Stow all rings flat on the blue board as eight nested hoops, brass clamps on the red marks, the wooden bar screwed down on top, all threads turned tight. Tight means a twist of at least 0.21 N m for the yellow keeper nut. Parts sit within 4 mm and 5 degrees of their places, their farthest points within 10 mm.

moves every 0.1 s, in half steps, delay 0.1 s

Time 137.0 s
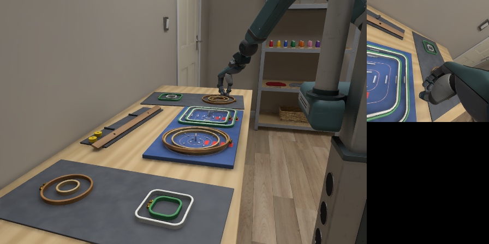C520 R547576560502600497443504582013t515533624i521561625m504561625e600459489

hold
hold
R503498501
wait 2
R502500499500500500500
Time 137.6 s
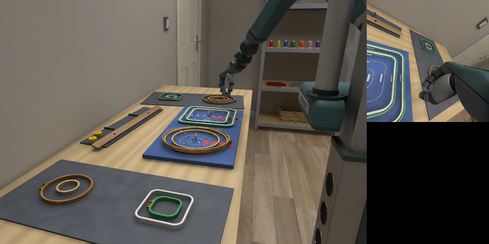C520 R549576562502600497444504583013t515533624i521561625m504561625e601459490

hold
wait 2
B504500500
B516500499
R501500502 B532500498
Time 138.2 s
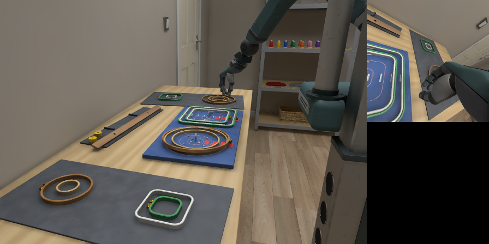C520 R549576562502600497444504583013t515533624i521561625m504561625e601459491

B545500497
B551500497
B551500497
B542500497
